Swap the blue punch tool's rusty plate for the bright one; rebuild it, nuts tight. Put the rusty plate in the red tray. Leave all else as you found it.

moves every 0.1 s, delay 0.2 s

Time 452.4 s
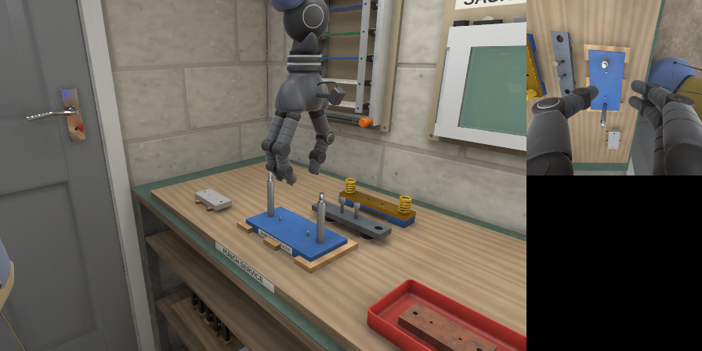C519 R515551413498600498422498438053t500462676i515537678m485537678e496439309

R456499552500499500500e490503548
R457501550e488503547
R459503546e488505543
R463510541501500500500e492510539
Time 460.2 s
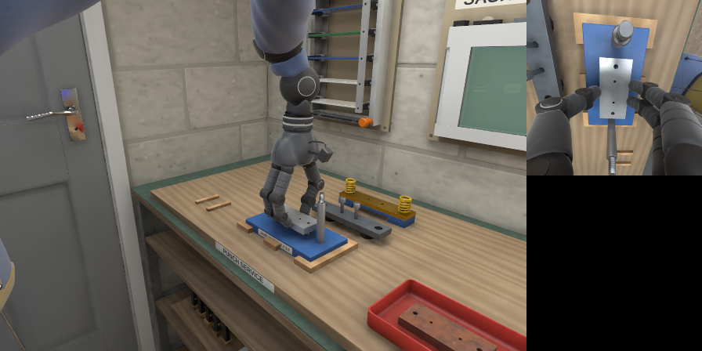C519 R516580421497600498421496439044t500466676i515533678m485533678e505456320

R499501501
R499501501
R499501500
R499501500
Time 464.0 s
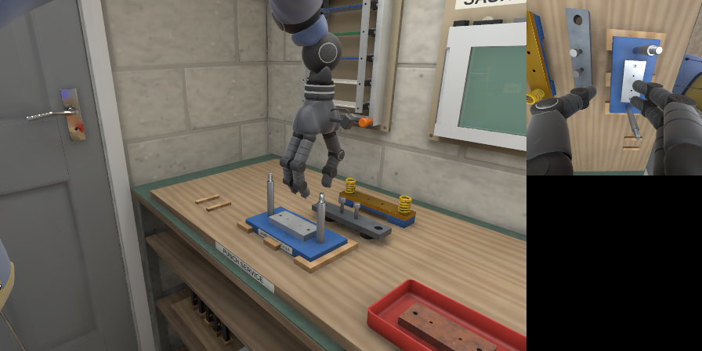C519 R529565428497600498421497439059t500458677i515540678m485540678e500450326

R553500531e492519552
R551499530e489521554
R546499527e488525552
R537501521
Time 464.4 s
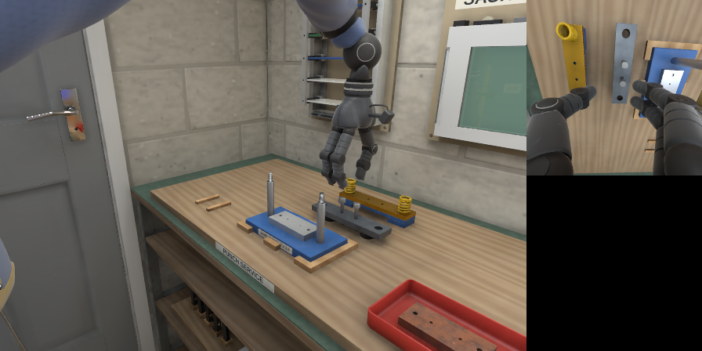C519 R552565440497600498421496439059t500458677i515540678m485540678e498456344

R528504516
R518512511
R511519507
R505522503
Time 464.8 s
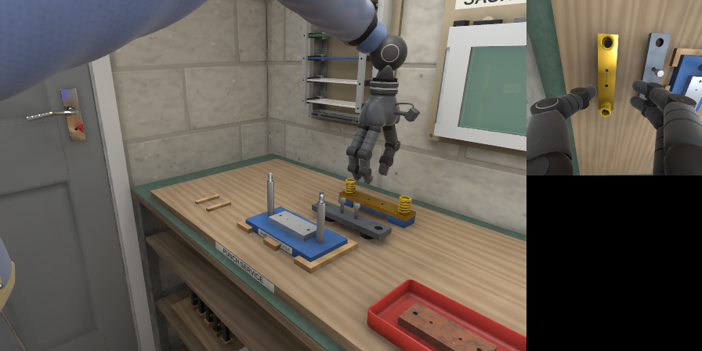C519 R567567449497600498421497439059t500458677i515540678m485540678e493466364

R501519501
R498512500501500499500
hold
R499498500
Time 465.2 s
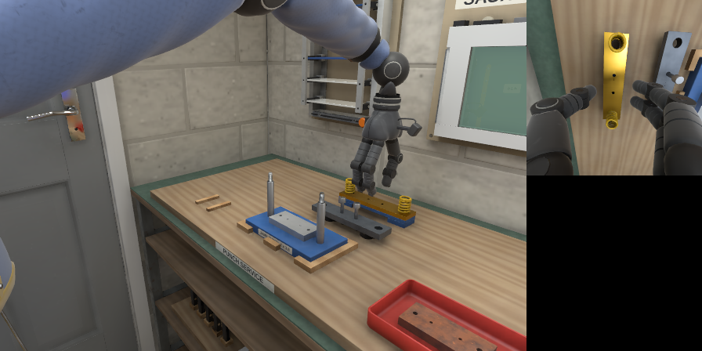C519 R569576450498600498421497439059t500458677i515540678m485540678e495473367

hold
R499500500t500501500i500499500m500499500
R499505500t500505499i500497500m500497500
R499510499t500501500i500499500m500499500
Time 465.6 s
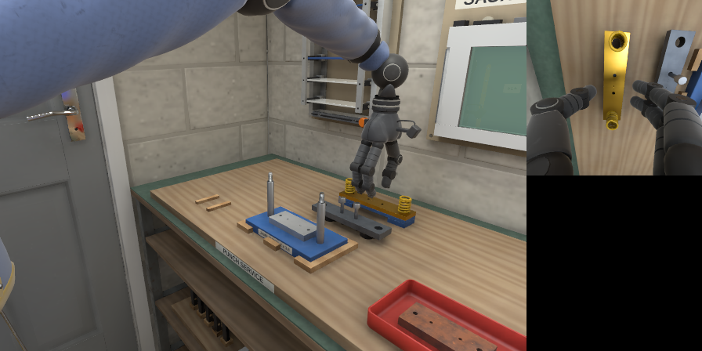C519 R569576450498600499421498439059t500458677i515540678m485540678e496473366

R498514499t500501500m500499500
R498516500t500499500
R498515500
R499512501
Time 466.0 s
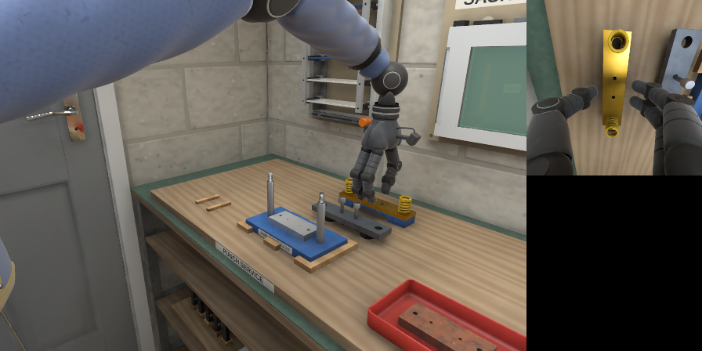C519 R569581450498600499421498439056t500460677i515538678m485538678e497475366

R499506501
hold
hold
hold
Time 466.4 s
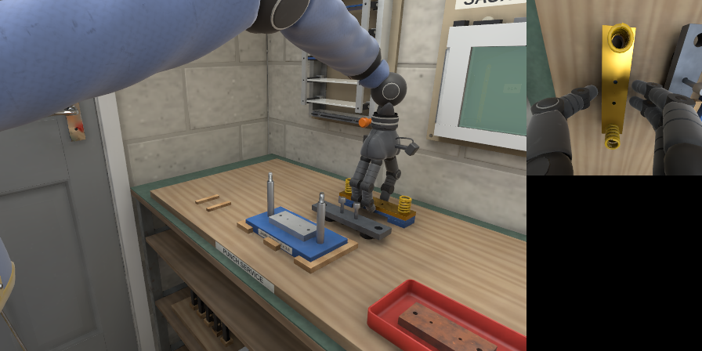C519 R569585450498600499421498439056t500460677i515539678m485538678e498478366

hold
R498499500t500505500i500495500m500495500
hold
Rt500505500i500495500m500495500
Rt500505500i500495500m500495500
Rt500505500i500495500m500495500
Rt500505500i500495500m500495500
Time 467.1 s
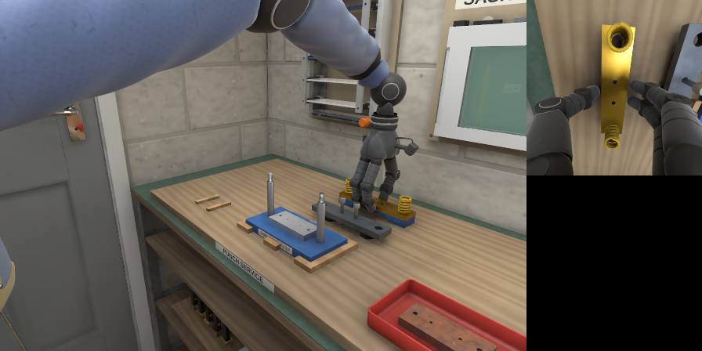C519 R569586450498600499421498439047t500464677i515534678m485534678e498478365

Rt500500499i500499500m500499500
Rt500510497i500492498m500492498
Rt500521493i500485495m500484495
Rt500529489i500478493m500478493
hold
Ri500478493m500478493
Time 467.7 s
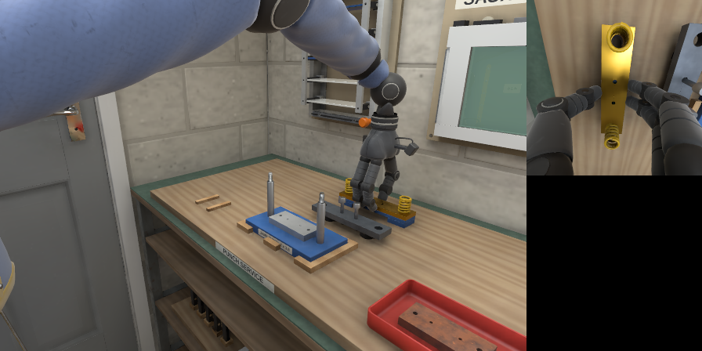C519 R569586450498600499421498439038t500469676i515530678m485530678e498478365

hold
hold
R498498500
R497497500
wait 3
R499493500
R499486500
R499476500
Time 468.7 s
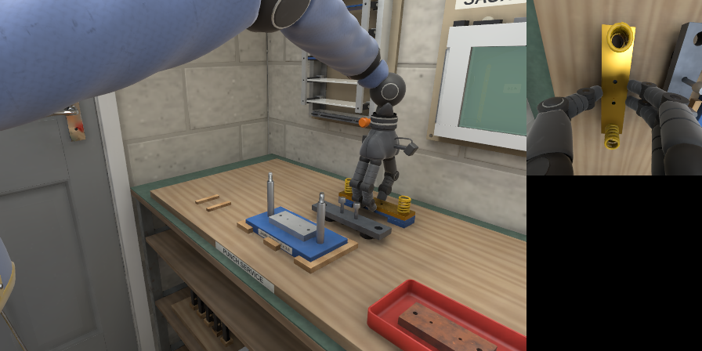C519 R569586450498600499421498439038t500470676i515530678m485530678e499478365

R498468500
R498459500
R498457499
R496459498
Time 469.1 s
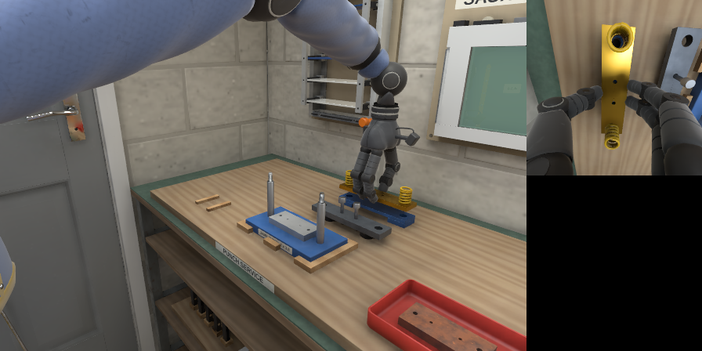C519 R569578450498600499421498439038t500470676i515530678m485530678e497474365

R492466495
R485472491
R477478487
R469484483499500501500
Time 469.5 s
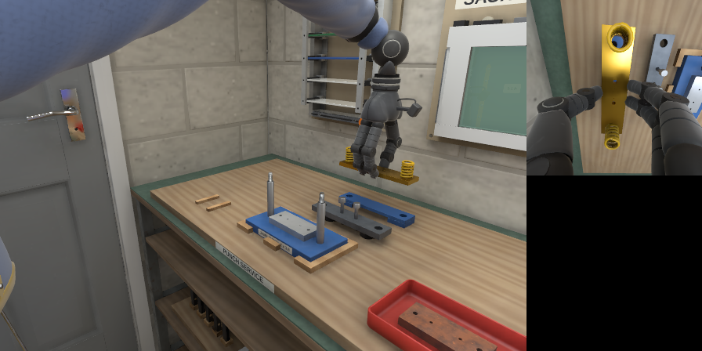C519 R567562449499600499421498439038t500470676i515530678m485530678e492465365

R463488480
R457490477
R453488474
R451487473e504482459
